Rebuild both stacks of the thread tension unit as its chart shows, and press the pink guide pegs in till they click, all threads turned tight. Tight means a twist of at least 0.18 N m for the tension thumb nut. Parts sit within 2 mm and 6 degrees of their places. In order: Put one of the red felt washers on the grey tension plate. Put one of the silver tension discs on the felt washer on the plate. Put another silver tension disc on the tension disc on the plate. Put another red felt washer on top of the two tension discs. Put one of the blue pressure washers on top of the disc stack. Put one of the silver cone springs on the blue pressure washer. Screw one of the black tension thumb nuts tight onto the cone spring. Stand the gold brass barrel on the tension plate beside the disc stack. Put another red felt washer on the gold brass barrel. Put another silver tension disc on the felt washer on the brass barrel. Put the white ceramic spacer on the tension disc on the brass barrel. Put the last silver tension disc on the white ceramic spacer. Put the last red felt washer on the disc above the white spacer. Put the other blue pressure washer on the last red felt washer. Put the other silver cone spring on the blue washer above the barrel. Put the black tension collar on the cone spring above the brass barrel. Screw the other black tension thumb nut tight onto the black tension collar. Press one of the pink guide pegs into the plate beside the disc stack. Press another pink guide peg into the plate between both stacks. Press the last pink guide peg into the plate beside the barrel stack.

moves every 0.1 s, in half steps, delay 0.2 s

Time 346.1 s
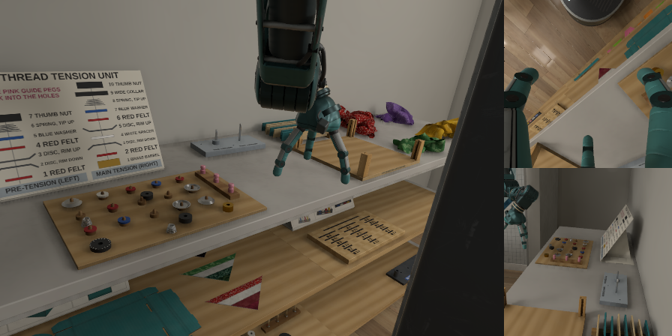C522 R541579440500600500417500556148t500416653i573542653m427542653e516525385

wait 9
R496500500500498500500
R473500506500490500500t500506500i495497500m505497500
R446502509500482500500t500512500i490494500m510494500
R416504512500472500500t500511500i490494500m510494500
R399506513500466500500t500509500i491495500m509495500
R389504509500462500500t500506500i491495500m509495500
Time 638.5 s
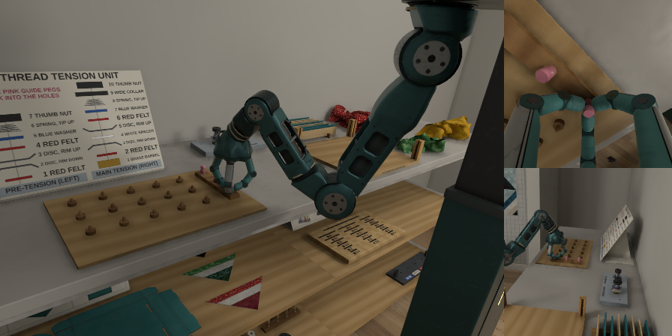C522 R496608459500600500581500442012t500486637i513507637m488507637e557595438

hold
hold
R500488500
R500476500
R500462500501500502500
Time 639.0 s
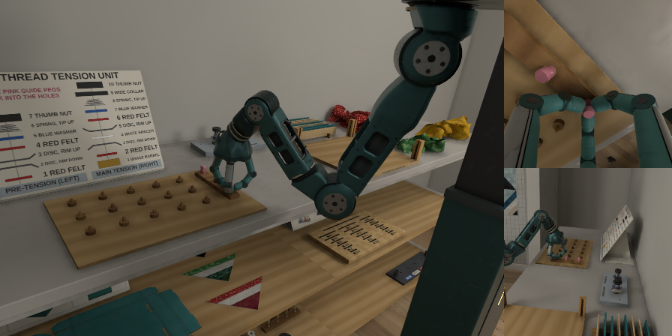C522 R496608459500600500581500442010t500487635i512507636m489506636e557595438

R500448500501500506500
R500428500506500518500
R498416504509500527500
R483422515509504527500
R464440529506510522500
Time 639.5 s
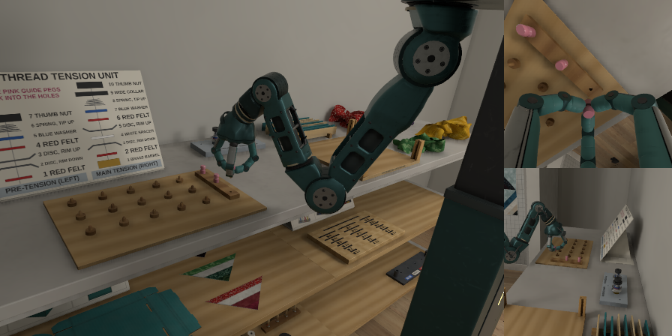C522 R496594459491600503581509442010t500487635i512507636m489506636e552593439

R439466546502516511500
R421488559498520501500
R416496571496522498500
R422500576496524498500
R430500581497526499500
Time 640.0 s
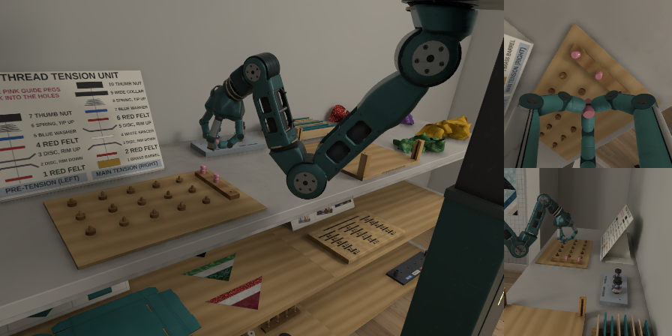C522 R484583468480598508573520434010t500487635i512507636m489506636e541587443

R435500587497526499500
R443500592496528500500
R452500596497530499500
R462500601497530499500
R473500604497530499500
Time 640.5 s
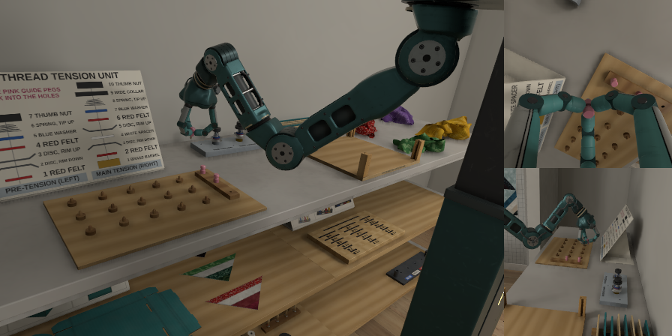C522 R464583493484598508553515417010t500487635i512507636m489506636e529574454

R484500607497532499500
R494502608497532499500
R503502610498532501500
R510500608498532501500
R519500607497530499500
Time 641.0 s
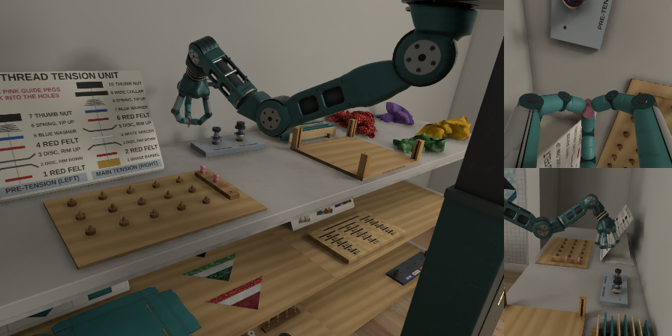C522 R459583521488599508528511405010t500487635i512507636m489506636e522558468

R524500602497528499500
R522500584499524498500
R517500560500518500500
R509502532501510502500
hold
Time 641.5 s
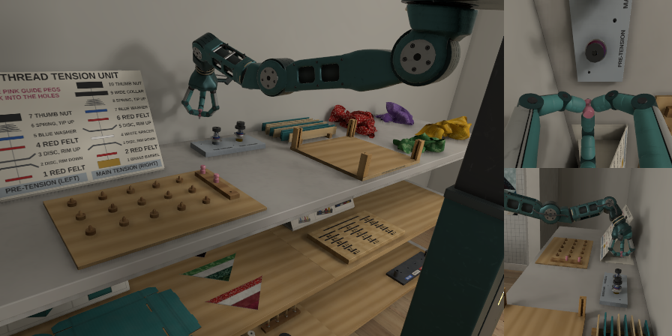C522 R464582546492599508504508400010t500487635i512507636m489506636e521537482

hold
R499500498502500499500
hold
hold
hold
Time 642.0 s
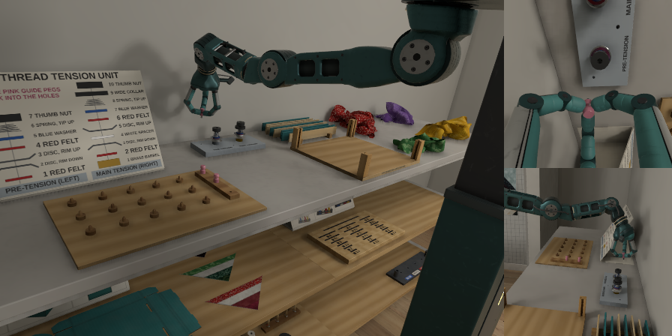C522 R465583549491599509501509400010t500487635i512507636m489506636e521532484

hold
hold
R502500499
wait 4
R500498500
Re497506502
Re498512504
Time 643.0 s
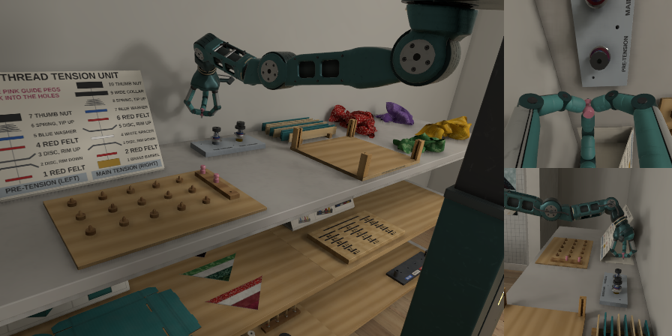C522 R465583548491599509501509400010t500487635i512507636m489506636e521533484

Re498518504
Re498518504
Re498518504
Re495514503
Re498514504
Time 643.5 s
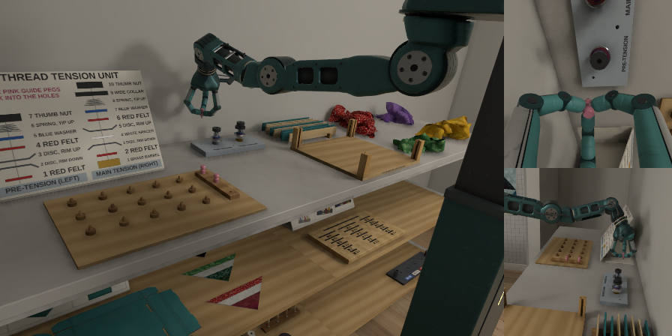C522 R465583548491599509501509400010t500487635i512507636m489506636e521537484

Re498514504
Re498512504
R500500500e498510504
R500502500e498508504
Re497506502
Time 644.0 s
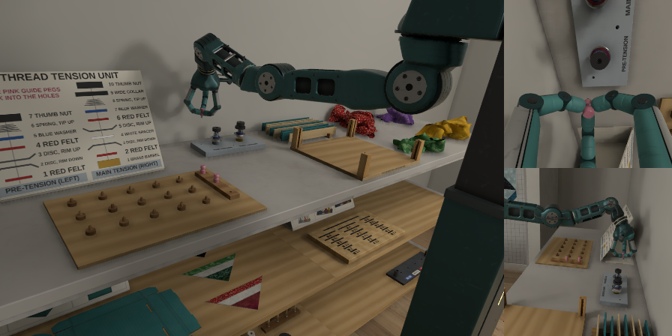C522 R465582549491599509501509400010t500487635i512507636m489506636e520541485

hold
hold
hold
hold
R500522500
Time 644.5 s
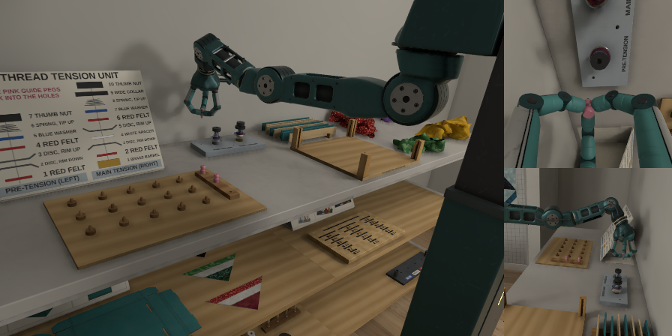C522 R465583549491599509501509400010t500487635i512507636m489506636e520542485

R500544500
R500568500
R500578500t500507496i487493490m513492490
R502570499
R500550500
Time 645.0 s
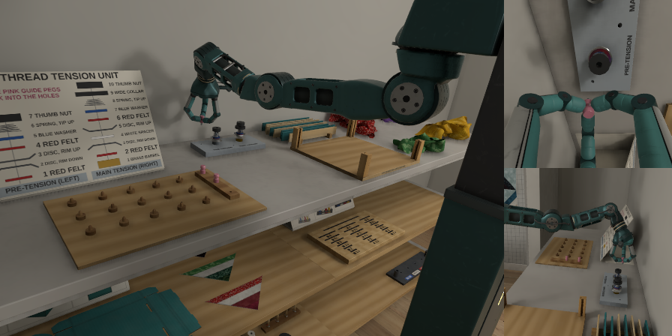C522 R465591549491599509501509400010t500487635i512507636m489506636e520547485

R500526500
hold
hold
hold
R500500500
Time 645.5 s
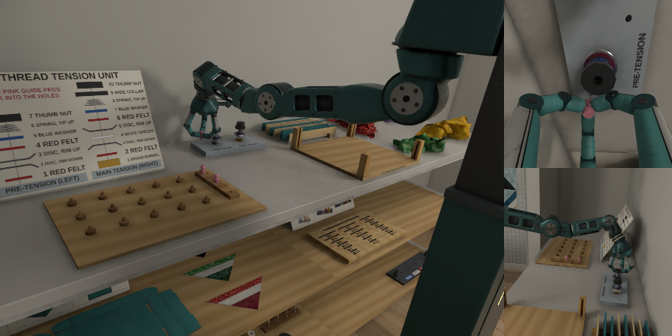C522 R465602548491599509501509400009t500487636i512507636m489506636e521553484

R500504500
R502508499
R501512497
R501512497
R500512500
R500510500
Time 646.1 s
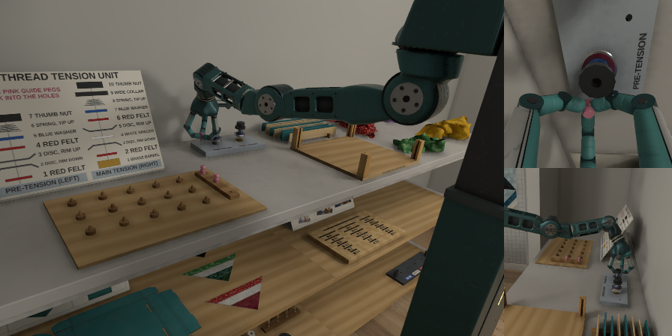C522 R465604548491599509501509400009t500487636i512507636m489506636e521554484

R500510500
R500512500
R498510501
R498512504
R498514504
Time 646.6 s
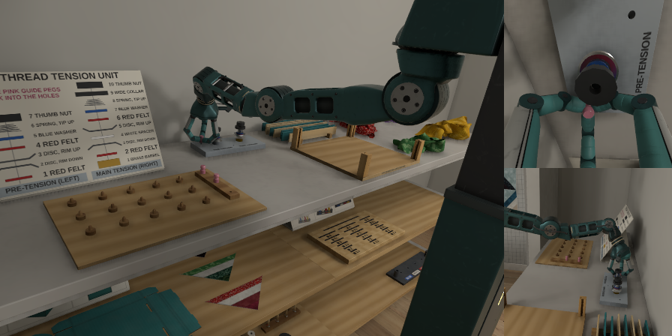C522 R465606548491599509501509400009t500487635i512507636m489506636e521554484

R496516505
R496520505
R498522504
R498526504
R498528504
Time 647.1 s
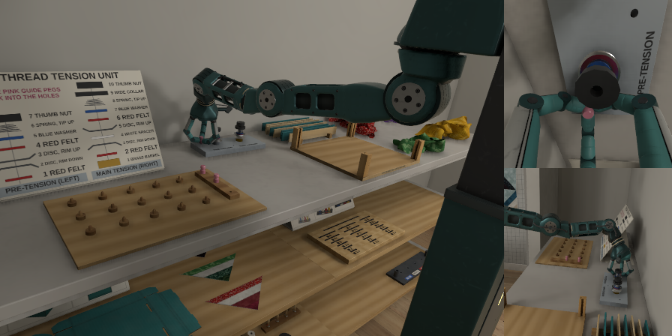C522 R465607548491599509501509400010t500487635i512507636m489506636e521551484

R498524504
hold
Ri488493492m513492490
hold
R498520504
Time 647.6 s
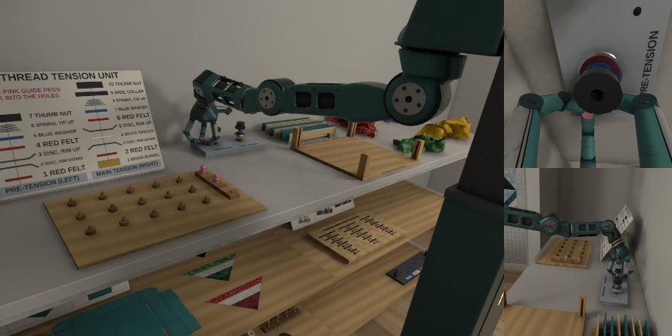C522 R465608548491599509501509400010t500487635i512507635m489506636e521550484

R499506503
R499494503
R499492503
hold
hold
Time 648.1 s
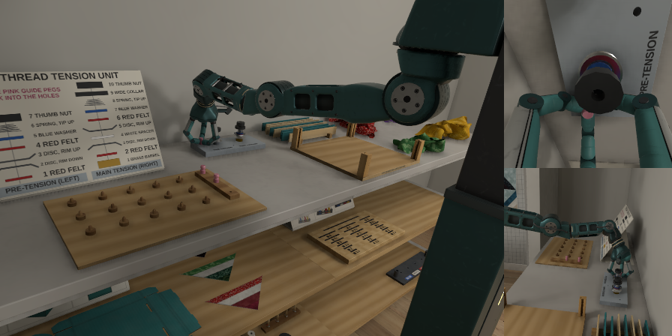C522 R465608548492599508501508400010t500487636i513507635m489506636e521552484

hold
R500500500500500500500
hold
hold
hold
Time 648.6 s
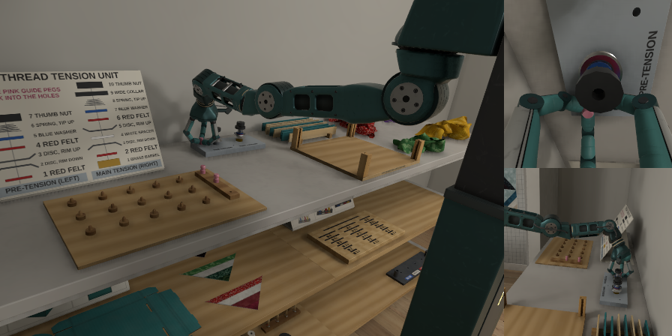C522 R465608548492599508501508400010t500487636i512507636m489506636e521552484

Rt500505496i491495494m509495492
Rt500501499i497498499m503498498
Rt500499500i501500500m499500500
Rt500499500i501501500m499501500
Rt500498500i502501500m498501500
Rt500498500i503501500m498501500
Rt500495500i505503500m495503500
Rt500496500i503502500
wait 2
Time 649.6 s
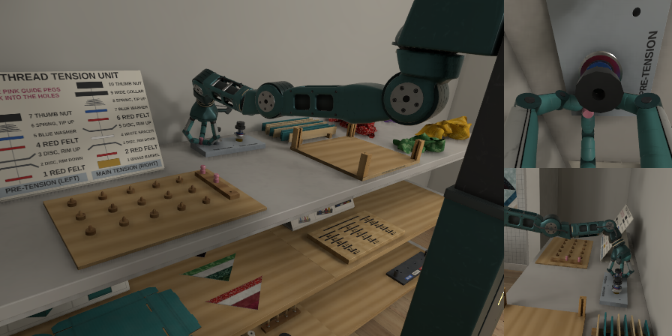C522 R465608548492599508501508400016t500484636i515509636m487508637e521552484

R500494500
R500466500
R499436503501500502500
R498412501502500503500
R502402499504500502500
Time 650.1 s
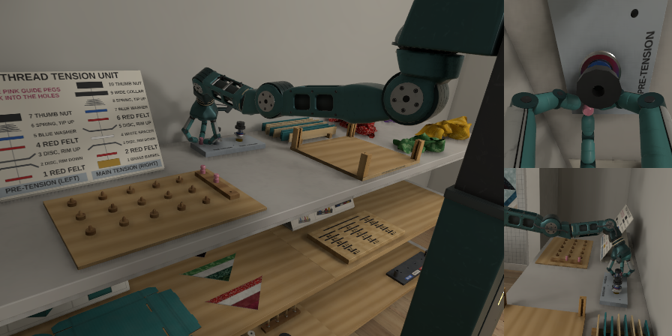C522 R465605549492599508501508400023t500480636i517510636m483510637e521552484

R502414499504500502500
R502440499502500503500
R500470500
hold
hold
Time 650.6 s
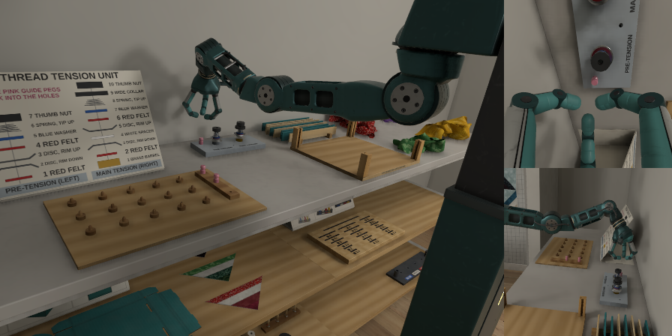C522 R465584549489599511501511401023t500480636i517510636m483510637e520548485

R500500500
hold
R500500500
Re500496500
R500502500e501494497
Re501492497
Re502490496
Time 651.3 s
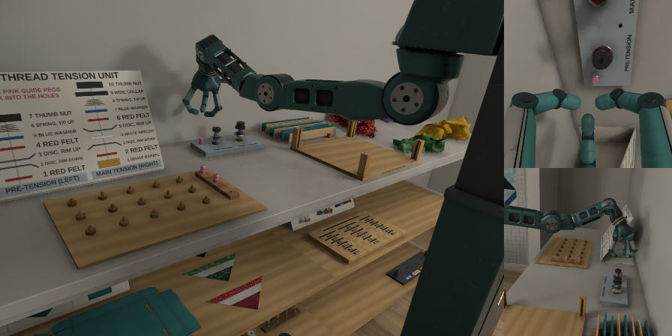C522 R465583549488599511501511401023t500480636i517510636m483510637e520547485

Re502488496
Re502484496
Re502482496
Re502478496
Re502476496
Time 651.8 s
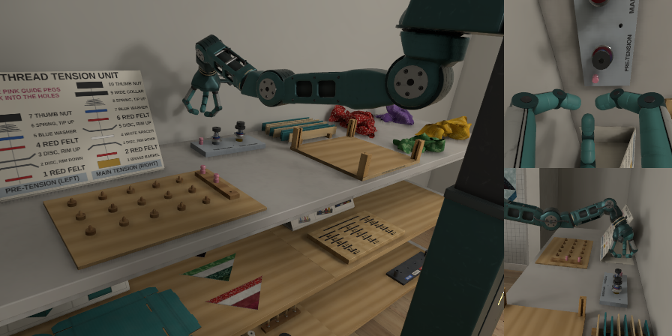C522 R465583549488599511501511401023t500480636i517510636m483510637e521544484

Re502476496
Re502474496
Re502474496
R500500500e501474497
Re502476499
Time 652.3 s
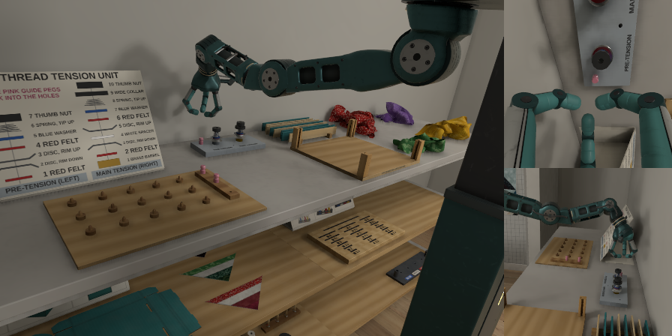C522 R465583549488599511501511401023t500480636i517510636m483510637e522537483

Re502478499
R500498500
Re500488500
hold
hold
